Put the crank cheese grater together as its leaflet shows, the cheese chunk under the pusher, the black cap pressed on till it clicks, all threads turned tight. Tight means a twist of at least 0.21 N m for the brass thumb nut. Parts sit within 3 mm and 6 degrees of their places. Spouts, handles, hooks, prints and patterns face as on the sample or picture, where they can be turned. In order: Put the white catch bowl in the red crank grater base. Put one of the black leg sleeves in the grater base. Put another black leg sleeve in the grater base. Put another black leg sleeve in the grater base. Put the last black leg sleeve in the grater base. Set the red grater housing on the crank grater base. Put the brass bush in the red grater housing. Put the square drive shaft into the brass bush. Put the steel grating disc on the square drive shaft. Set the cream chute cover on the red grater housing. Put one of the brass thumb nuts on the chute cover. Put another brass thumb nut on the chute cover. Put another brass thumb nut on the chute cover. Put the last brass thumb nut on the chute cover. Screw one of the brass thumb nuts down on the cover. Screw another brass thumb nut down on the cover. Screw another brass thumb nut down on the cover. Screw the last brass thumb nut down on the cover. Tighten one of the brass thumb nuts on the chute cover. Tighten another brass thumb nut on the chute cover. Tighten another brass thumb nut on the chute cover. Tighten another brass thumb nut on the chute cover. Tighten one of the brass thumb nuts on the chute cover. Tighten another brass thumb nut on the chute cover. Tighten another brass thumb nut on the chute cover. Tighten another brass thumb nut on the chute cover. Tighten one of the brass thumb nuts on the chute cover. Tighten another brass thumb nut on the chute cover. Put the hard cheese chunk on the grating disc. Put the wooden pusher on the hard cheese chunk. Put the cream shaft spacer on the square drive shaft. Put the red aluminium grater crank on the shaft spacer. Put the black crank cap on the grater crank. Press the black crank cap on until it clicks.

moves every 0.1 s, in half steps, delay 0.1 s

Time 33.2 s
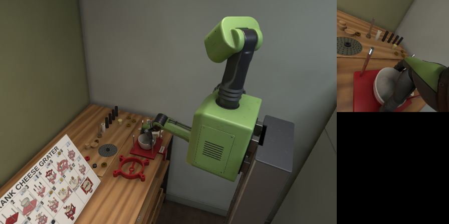C534 R487729521499600500447500585096t516486622i522605624m504601625r488597622e569684471

Rt499494497i500509495m500510497r500510499
Ri500507496m500510496r500514496
Rt500498500
Ri499501500
hold
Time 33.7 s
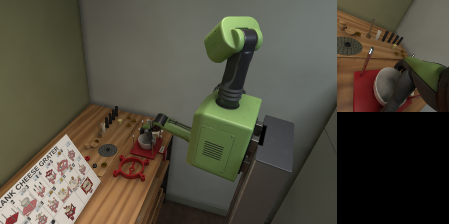C534 R487729521499600499447500585096t515481619i522613620m504613622r488612619e569684471

R502494501
R506482502500502500500i500499500
R512472507502508501500
R523464514502512501500
R533452520503518499500
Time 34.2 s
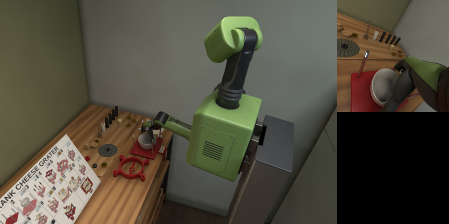C534 R490724522499600501452499588096t515481620i521612621m504613622r488613618e572683474

R538434522503524499500
R515432532503524499500
R473446550501518503500
R437460563500512504500
R420470569500508506500
